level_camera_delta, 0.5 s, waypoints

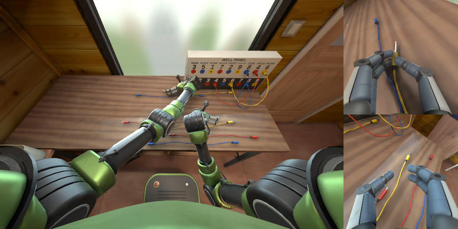R 231 549 345, 79 55 28, 53 -37 -76, 29, tips 0 -24 146, 12 22 147, -12 23 147. L -21 624 627, -83 54 13, 38 38 84, 2, tips 0 -5 139, 12 -24 146, -12 -24 150. Base. Head 0 56. Camera 638, 0 83 55, 100 0 0

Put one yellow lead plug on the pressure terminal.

R500500500500501500499t500500500i500501500m500500500 L500489500500500500498t500485489i500500500m500532488 B500500500
